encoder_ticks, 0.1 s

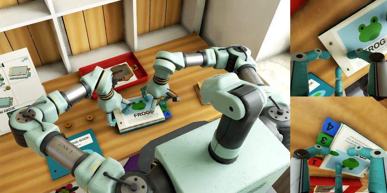R joints 76 28 -81 109 -133 104 144, 457 -53 36, 2 18 -98, 13 98 18, 46, tips 0 -32 135, 26 16 132, -26 15 132. L joints 88 34 -97 105 -114 87 -53, 478 104 35, -2 -18 -98, -13 -98 18, 46, tips 0 31 133, 27 -15 133, -27 -16 132. Torso joints 278. Base. Camera -170 299 977, 56 -28 -78, -45 -89 0
2911,2365,1132,3289,532,3234,3690,46,0,-32,135,26,16,132,-26,15,132,3052,2436,941,3238,748,3032,1448,46,0,31,133,27,-15,133,-27,-16,132,278,0,0,2048

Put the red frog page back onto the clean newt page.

2908,2363,1133,3286,533,3228,3688,31,0,-19,130,27,16,132,-27,16,132,3047,2427,942,3233,748,3028,1451,45,0,31,133,29,-9,132,-29,-8,132,278,0,0,2048
